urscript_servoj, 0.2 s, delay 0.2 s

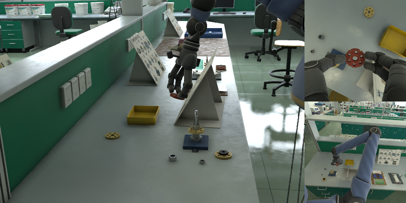R joints 129 32 -126 133 -57 -2 -93, 637 -120 164, 29 7 -95, 13 -99 -3, 47, tips 0 -36 161, 15 32 160, -15 33 160. Torso joints 683. Camera 898 1279 590, -11 -95 -30, -99 13 -3
servoj([2.2534, 0.5639, -2.2015, 2.3205, -0.9864, -0.0393, -1.6166])
rq_move(177)
set_thumb([0.000, -0.036, 0.161])
set_index([0.015, 0.032, 0.160])
set_middle([-0.015, 0.033, 0.160])
set_torso([0.683])

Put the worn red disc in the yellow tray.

servoj([2.1432, 0.7434, -2.1714, 2.2667, -1.1005, -0.1529, -1.6098])
rq_move(202)
set_thumb([0.000, -0.033, 0.159])
set_index([0.015, 0.028, 0.159])
set_middle([-0.015, 0.031, 0.160])
